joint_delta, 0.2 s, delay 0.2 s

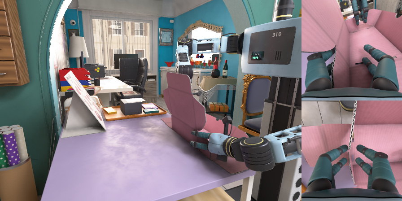R joints 91 42 -116 106 86 -61 -26, 434 -141 851, 0 9 -100, 0 100 9, 18, tips 18 -16 131, 19 19 131, -19 17 131, -19 -20 131. L joints 29 29 -42 63 123 -67 -28, 494 69 838, 2 -97 -26, -96 5 -26, 55, tips 19 35 131, 19 -36 131, -19 -35 131, -19 36 131. Torso joints 720. Base. Camera 880 559 1130, -34 -91 -23, -94 35 -1

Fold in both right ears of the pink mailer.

R498475499490492489520484t500509499i500492500m500491499r500506500 L498498501496498502490485t500500500i500504499m500500500r500499500 B500500500
